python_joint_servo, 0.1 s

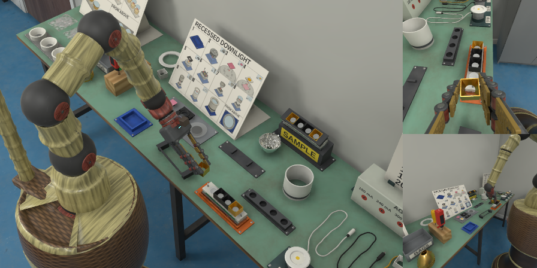R joints -3 -9 69 100 -66 52 -26, 380 -179 922, -5 -72 -69, -100 6 1, 34. Torso joints 262. Base. Camera -492 -838 2287, 54 40 -74, 59 -81 -1
arm.servo_j([-0.057, -0.154, 1.210, 1.737, -1.158, 0.906, -0.455])
arm.gripper.move(0.034)
torso.move(0.262)
base.move(0.000, 0.000, 0.000)

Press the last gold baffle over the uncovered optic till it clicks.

arm.servo_j([0.065, -0.106, 1.209, 1.688, -1.163, 0.912, -0.450])
arm.gripper.move(0.026)
